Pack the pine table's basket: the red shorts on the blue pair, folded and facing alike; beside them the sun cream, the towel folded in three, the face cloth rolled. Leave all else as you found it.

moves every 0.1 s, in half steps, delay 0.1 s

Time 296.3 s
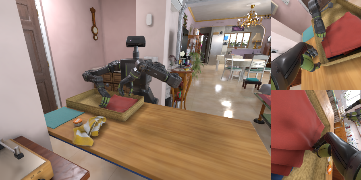C518 R440611496480593468585500447000t513540625i520553626m502550625r487547622l472549609e383569583 L486577467498600492596499471029t515475624i521431625m504432626r487431622l473429609e572559485

R502480500
R504484496
R510492490500498500500m502491496
R514498484498496500500
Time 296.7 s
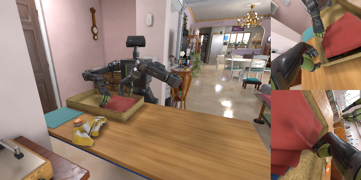C518 R441608495480593468585500447000t513539625i520552626m502550625r487547622l472549609e383568582 L486577467498600492596499471029t515475624i521431625m504432626r487431622l473429609e572559485

R514500484496494502500
R514500486
R512498486498496502500
R512498486498494502500
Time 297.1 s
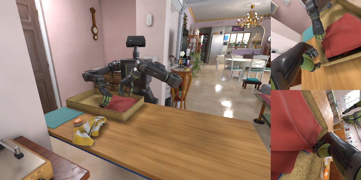C518 R444608491480592466587500450000t513539625i520552626m503550626r487547622l472549609e385568578 L486577467498600492596499471029t515475624i521431625m504432626r487431622l473429609e572559485

R514498486496494502500
R514498484
R514498484498496500500
R510498490498496500500
